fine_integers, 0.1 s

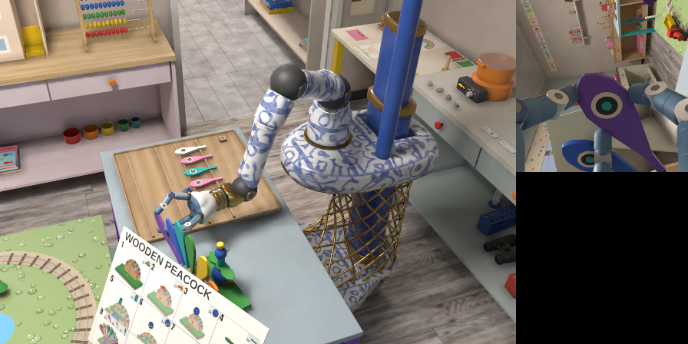R 673 267 130, 97 23 -1, -15 60 -78, 49, tips 0 -32 146, 30 18 147, -26 16 146. Base. Camera 835 1339 1140, -29 -73 -62, -94 35 2
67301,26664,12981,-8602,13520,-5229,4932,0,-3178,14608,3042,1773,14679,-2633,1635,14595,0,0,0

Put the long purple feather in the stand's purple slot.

67343,26771,12858,-8526,13506,-5182,3455,0,-2756,14524,2064,1146,14379,-2198,1612,14496,-4,-1,0
